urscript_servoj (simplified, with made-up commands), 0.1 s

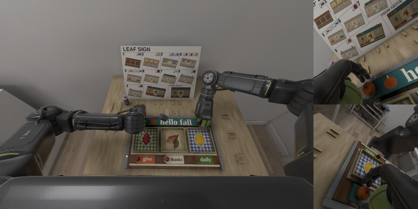R joints 78 44 -102 89 112 -91 -129, 370 -233 848, -1 1 -100, -99 16 1, 40, tips 15 19 124, 24 74 125, 6 74 125, -10 40 66, -21 39 59. L joints 53 31 -89 126 16 -98 96, 376 69 851, 2 -1 -100, -99 -11 -2, 41, tips 15 -19 124, 24 -75 126, 6 -75 125, -10 -40 66, -21 -39 60. Torso joints 448. Base. Head 0 56. Camera 95 -1 1405, 56 0 -83, 0 -100 0
right: servoj([1.3550, 0.7664, -1.7816, 1.5520, 1.9495, -1.5939, -2.2491])
right: rq_move(149)
right: set_thumb([0.015, 0.019, 0.124])
right: set_index([0.024, 0.074, 0.125])
right: set_middle([0.006, 0.074, 0.125])
right: set_ring([-0.010, 0.040, 0.066])
right: set_little([-0.021, 0.039, 0.059])
left: servoj([0.9322, 0.5482, -1.5574, 2.2037, 0.2765, -1.7177, 1.6800])
left: rq_move(146)
left: set_thumb([0.015, -0.019, 0.124])
left: set_index([0.024, -0.075, 0.126])
left: set_middle([0.006, -0.075, 0.125])
left: set_ring([-0.010, -0.040, 0.066])
left: set_little([-0.021, -0.039, 0.060])
set_torso([0.448])
set_base([0.000, 0.000, 0.0000])
set_head([-0.0001, 0.9759])

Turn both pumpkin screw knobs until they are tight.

right: servoj([1.3886, 0.6941, -1.8345, 1.5678, 1.8685, -1.6760, -2.4223])
right: set_thumb([0.015, 0.020, 0.124])
right: set_middle([0.006, 0.075, 0.125])
left: servoj([0.8854, 0.4272, -1.5074, 2.1287, 0.2809, -1.9549, 1.8749])
left: rq_move(145)
left: set_ring([-0.010, -0.041, 0.066])
set_base([0.000, 0.000, 0.0001])
set_head([0.0020, 0.9768])
